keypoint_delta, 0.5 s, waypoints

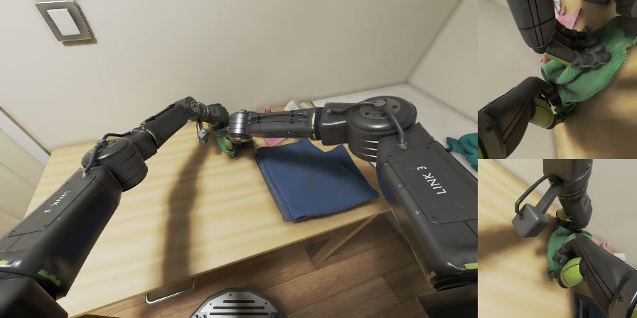R -30 527 500, -1 100 0, -19 0 98, 22, tips 15 28 124, 21 65 125, 4 64 125, -12 64 122, -28 66 109. L -82 528 644, -10 86 49, -93 10 -36, 21, tips 14 -28 124, 21 -65 125, 4 -63 125, -13 -63 122, -28 -65 110. Base. Head 0 49. Camera 1345, 0 75 66, 100 0 0

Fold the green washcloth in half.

R499504506497500512503500483t500508500i500491500m500493501r500489500l500488500 L506504502515498507483501494t501491500i500508500m500510500r500510500l501512500 B500500500 E500500
